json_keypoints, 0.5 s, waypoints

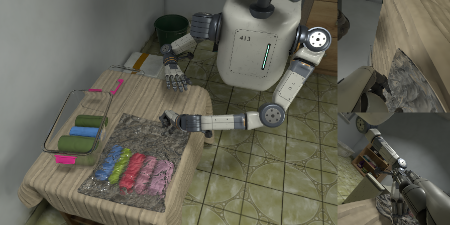R 72 -268 591, 59 26 -76, 66 40 64, 29, tips 55 104 74, 27 143 97, 5 153 102, -18 145 98, -39 121 88. L 242 -285 530, 21 -61 -76, 95 32 0, 10, tips 15 -29 122, 17 -65 124, 6 -44 70, -10 -40 62, -21 -39 56. Camera 979 1 1458, -65 -23 -72, -31 95 -2
{"right": {"points": [1.4, -298.8, 682.8, 56.3, -278.0, 575.3, 88.7, -258.2, 607.0], "thumb": [55.2, 103.6, 74.1], "index": [26.6, 142.9, 96.5], "middle": [4.8, 153.1, 101.9], "ring": [-17.7, 145.1, 97.8], "little": [-39.4, 120.5, 88.3]}, "left": {"points": [216.9, -212.0, 621.2, 255.8, -280.6, 529.5, 227.8, -290.2, 529.6], "thumb": [15.3, -29.4, 122.3], "index": [16.5, -64.6, 123.5], "middle": [6.3, -43.5, 70.2], "ring": [-10.0, -40.4, 62.4], "little": [-21.0, -39.3, 56.1]}}

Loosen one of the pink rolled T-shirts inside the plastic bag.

{"right": {"points": [1.5, -298.8, 682.8, 56.2, -278.0, 575.1, 88.8, -258.2, 607.0], "thumb": [55.9, 103.5, 74.2], "index": [26.7, 143.8, 96.6], "ring": [-17.5, 144.4, 97.9], "little": [-40.0, 122.8, 85.2]}, "left": {"points": [216.8, -212.0, 620.1, 258.1, -279.6, 528.2, 225.1, -290.9, 528.3], "thumb": [15.1, -24.5, 123.6], "index": [15.0, -69.6, 124.8], "middle": [6.3, -44.1, 69.3], "ring": [-9.8, -40.8, 61.0], "little": [-20.0, -39.3, 55.2]}}
